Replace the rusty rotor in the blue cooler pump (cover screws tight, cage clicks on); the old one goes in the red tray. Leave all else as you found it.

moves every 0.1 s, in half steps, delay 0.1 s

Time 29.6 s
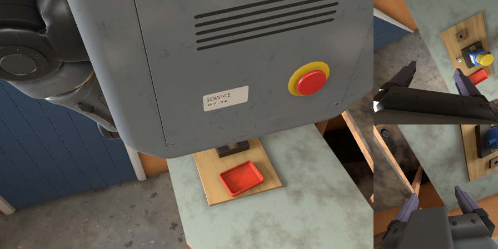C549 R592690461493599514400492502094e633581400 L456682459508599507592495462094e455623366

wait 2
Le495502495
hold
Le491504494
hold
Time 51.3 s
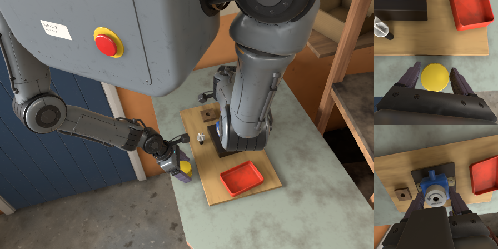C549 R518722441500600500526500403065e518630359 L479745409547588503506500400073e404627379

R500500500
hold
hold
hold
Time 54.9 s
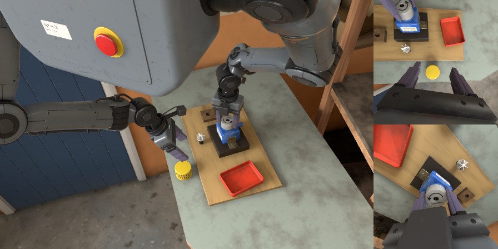C549 R518721441500600500403500523050e559611392 L479712409547588503506500400073e390617364

R500500498500394500500
R500500498500394500500
R500500498500394500500
R500500500500394500500
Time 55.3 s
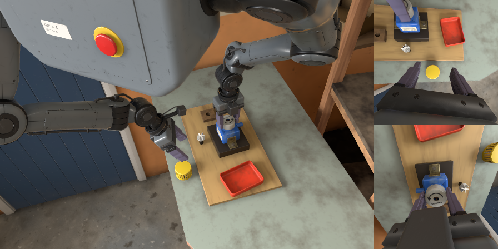C549 R518721441500600500416500445050e560605400 L479712409547588503506500400073e390617364

R500500500500392500500
R500500500500392500500
R502500500500396500500
R502500500500416500500
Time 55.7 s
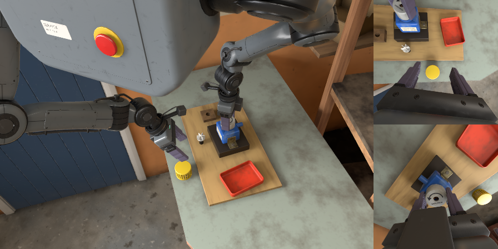C549 R518721441500600500482500402050e558598408 L479712409547588503506500400073e390617364

R502500500500440500500
R502500500500468500500
R502500498500488500500
hold
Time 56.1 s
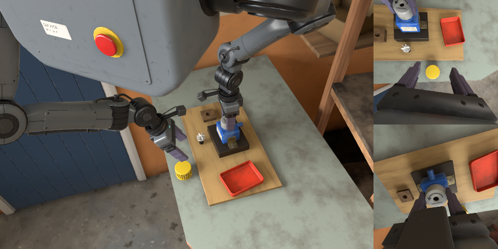C549 R518721441500600500520500402050e557595411 L479712409547588503506500400073e390617364

hold
R502500498500504500511
R502500498500508500500
R502500498500514500500
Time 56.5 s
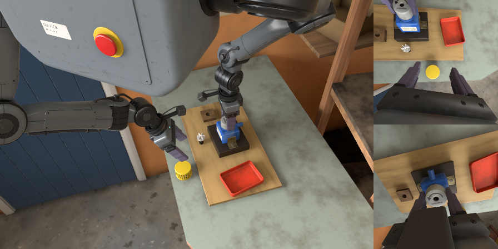C549 R518721441500600500520500402050e557595411 L479712409547588503506500400073e390617364

R500500500500524500500
R495500503502548500500e508520479
R498500502500572500500
R502502498500590500500
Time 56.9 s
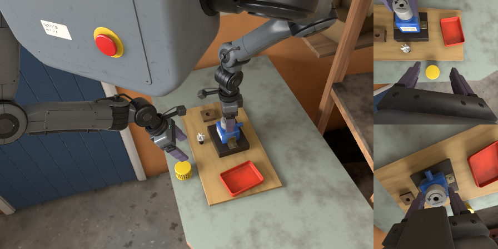C549 R518721441500600500492500400061e559599407 L479712409547588503506500400073e390617364

R500500502500598500500
R500500500500602500500
R500500500500602500500
R500500500500602500500
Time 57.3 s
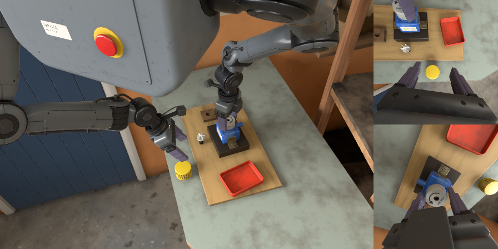C549 R518721441500600500427500432061e560605400 L479712409547588503506500400073e390617364

R498500500502602500500
R500500500500602500500
R500500500500604500500
R500500502500604500500
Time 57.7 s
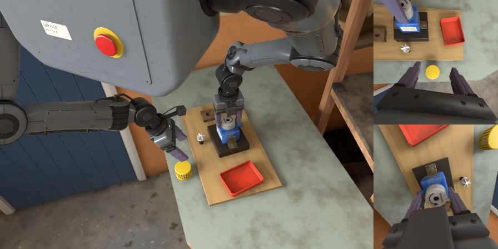C549 R518721441500600500400500503061e559611392 L479712408547588503506500400073e390617364

R498502500500602500500
R500502500500602500500
R500500500500602500500
R500500500500602500500
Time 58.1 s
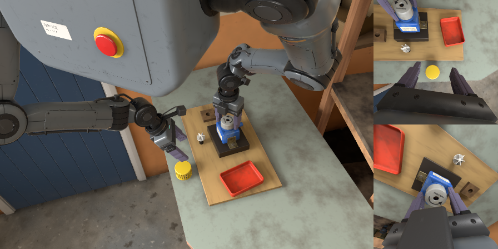C549 R518721441500600500431500573061e556617384 L479712409547588503506500400073e390617364

R498500502502602500500e474530456
R498500502500602498500
R498500498500602500500
R500500502502602500500
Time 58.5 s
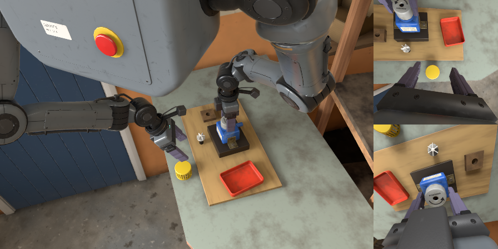C549 R518721441500600500503500600061e550623375 L479713408547588503506500400073e390617364

R502500500500600500500
R500500500500600500500
R498500502500602500500
R498500500500602500500
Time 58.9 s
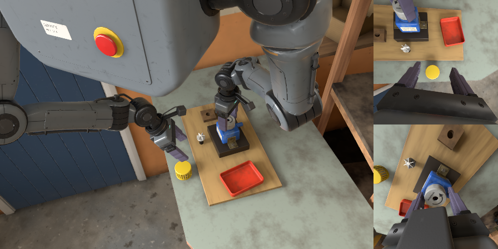C549 R518721441500600500572500570061e542628367 L479712409547588503506500400073e390617364

R498498502500602500500
R500500500500602498500
R500500500500600498500
R500500500502600500500
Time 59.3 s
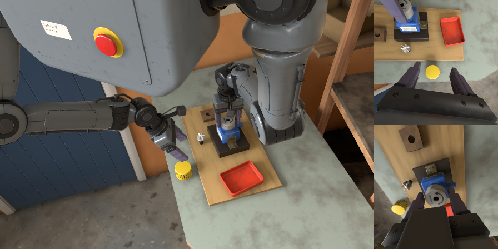C549 R518721441500600500600500498061e533630361 L479712409547588503506500400073e390617364

R500500500502598500500
R498500500500586500500
R500500502500568500500
R500500502500546498500
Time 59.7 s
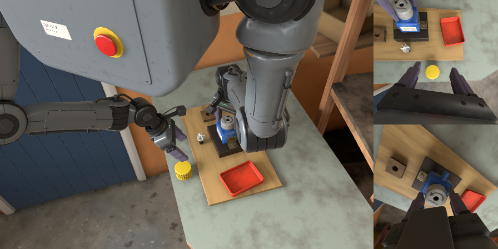C549 R518721441499600500576501435061e525631358 L479712409547588503506500400073e390617364

R500500500500528498500
hold
R500500500500502500500
R500500500500500500500
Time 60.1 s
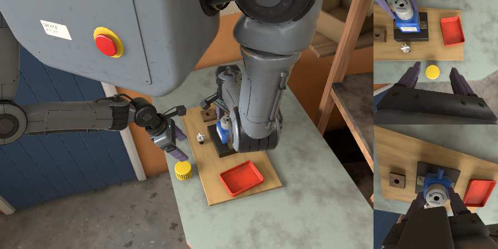C549 R518721441500600500562500422061e523631358 L479712409547588503506500400073e390617364

hold
R500500500500500500478
hold
hold
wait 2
